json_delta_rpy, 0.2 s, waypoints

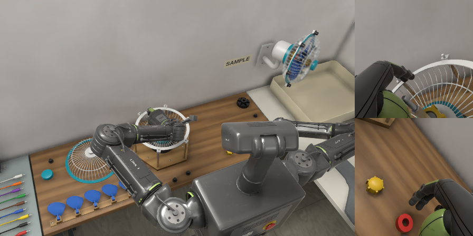R 368 -322 36, 0 0 -100, 94 34 0, 51, tips 15 14 124, 23 80 125, 6 80 125, -10 40 66, -21 39 59. L 551 55 137, 37 -1 -93, -91 -19 -36, 96, tips 20 32 114, 21 -101 126, 4 -106 125, -10 -43 56, -22 -42 51. Base. Camera -281 403 1222, 58 -31 -76, -41 -91 6

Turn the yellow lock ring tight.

{"right": {"position": {"x": 0.3, "y": -0.3, "z": -0.5}, "rotation": {"roll": 0.1, "pitch": 0.0, "yaw": -0.4}, "thumb": {"thumb_x": 0.1, "thumb_y": -0.1, "thumb_z": 0.0}, "index": {"index_x": 0.0, "index_y": 0.6, "index_z": 0.1}, "middle": {"middle_x": 0.0, "middle_y": 0.4, "middle_z": 0.0}, "ring": {"ring_x": -0.1, "ring_y": 0.3, "ring_z": -0.4}, "little": {"little_x": 0.2, "little_y": -0.1, "little_z": -0.1}}, "left": {"position": {"x": 22.3, "y": 27.6, "z": 7.0}, "rotation": {"roll": -0.3, "pitch": -13.4, "yaw": -1.0}, "thumb": {"thumb_x": 0.1, "thumb_y": 0.0, "thumb_z": 0.0}, "index": {"index_x": 0.0, "index_y": -1.7, "index_z": -1.0}, "middle": {"middle_x": 0.3, "middle_y": 0.8, "middle_z": 0.0}, "ring": {"ring_x": -0.1, "ring_y": -0.2, "ring_z": -0.1}, "little": {"little_x": 1.0, "little_y": 1.7, "little_z": 1.6}}, "base": {"forward": 0.2, "left": -0.7, "turn_left": 0.0}}
